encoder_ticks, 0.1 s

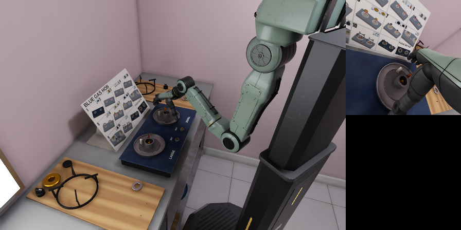R joints -9 1 118 0 -80 0, 561 97 102, 3 1 -100, 99 15 3, 115, tips 19 -36 134, 27 147 134, 5 147 135, -16 148 130. Torso joints 687. Base. Camera -322 630 865, 66 -44 -61, -54 -84 1
1947,2058,3392,2052,1134,2051,115,19,-36,134,27,147,134,5,147,135,-16,148,130,687,0,0,2048

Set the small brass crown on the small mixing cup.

1947,2058,3392,2052,1134,2051,115,20,-30,138,25,141,139,5,122,138,-17,135,134,687,0,0,2048
